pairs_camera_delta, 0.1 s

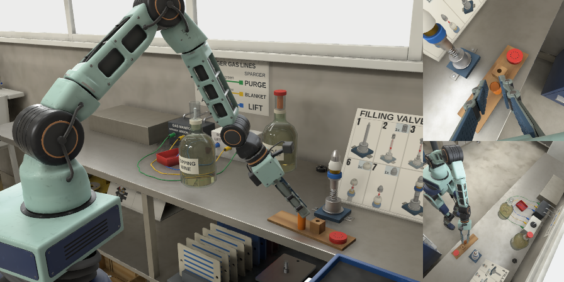R 240 177 1199, 64 73 25, 3 30 -95, 27. Camera 1445, -4 -95 -31

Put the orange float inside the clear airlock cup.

position x=+0 y=+0 z=+0 grip=-9
